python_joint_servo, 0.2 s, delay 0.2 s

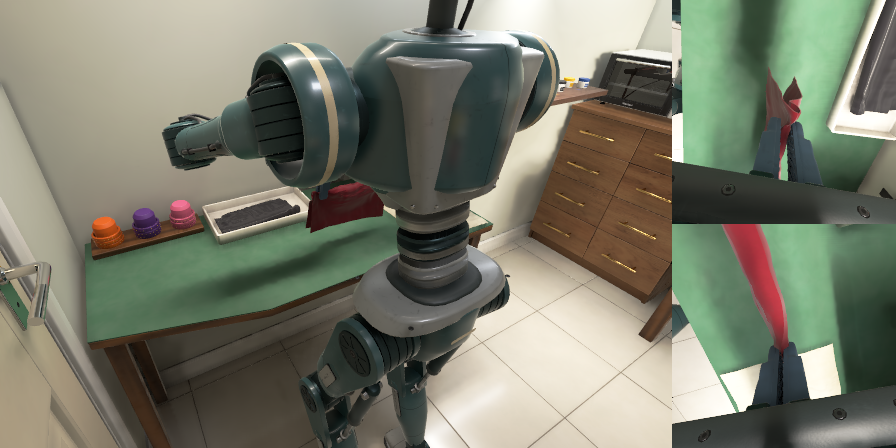R joints 92 49 -115 133 -114 72 2, 335 -172 915, 14 -1 -99, 99 -6 14, 2. L joints 68 18 -89 117 59 -96 5, 340 7 917, 17 1 -99, 99 -4 17, 9. Torso joints 445. Base. Camera -383 434 1374, 70 -46 -55, -54 -84 2
right.servo_j([1.610, 0.856, -2.016, 2.317, -1.986, 1.254, 0.032])
right.gripper.move(0.002)
left.servo_j([1.183, 0.308, -1.550, 2.038, 1.031, -1.681, 0.087])
left.gripper.move(0.009)
torso.move(0.445)
base.move(0.000, 0.000, 0.000)

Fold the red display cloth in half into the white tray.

right.servo_j([1.610, 0.842, -2.012, 2.315, -1.991, 1.254, 0.028])
right.gripper.move(0.003)
left.servo_j([1.180, 0.330, -1.550, 2.061, 1.018, -1.675, 0.096])
left.gripper.move(0.007)
